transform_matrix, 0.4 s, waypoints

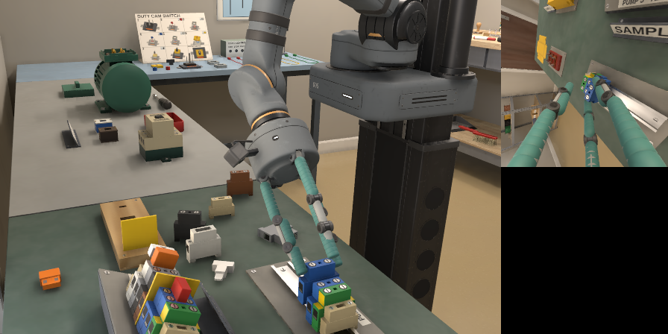R 431 469 91, 1 77 -64, 86 -33 -38, 47. Base. Camera 756 975 437, -37 -86 -35, -92 40 1
matrix: 0.504 0.864 0.009 0.431 0.551 -0.330 0.766 0.469 0.665 -0.381 -0.642 0.091; gripper: 0.047
base: 0.000 0.000 0.000

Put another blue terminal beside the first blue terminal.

matrix: 0.494 0.869 0.009 0.430 0.561 -0.326 0.761 0.475 0.664 -0.371 -0.649 0.073; gripper: 0.033
